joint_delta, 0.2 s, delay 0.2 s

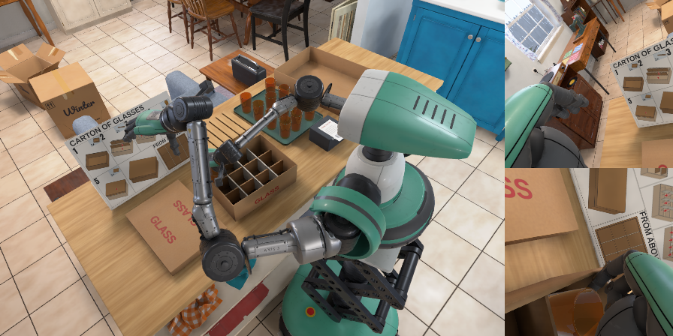R joints 106 -1 -108 75 61 -74 62, 566 89 91, 9 -33 -94, 96 28 0, 39, tips 14 8 124, 14 80 125, 6 45 62, -10 43 56, -22 42 51. L joints 99 51 -37 98 55 -107 35, 525 308 455, 27 4 -96, -95 -17 -27, 96, tips 15 12 123, 21 -106 124, 4 -106 125, -13 -107 122, -28 -104 102. Torso joints 257. Base. Camera -34 664 1029, 39 -53 -75, -84 -54 -5

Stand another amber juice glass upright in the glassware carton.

R545550542539531464460506t500497500i500508500m500499506r500498504l500499503 L501499499500499499500500t500500500 B500500500
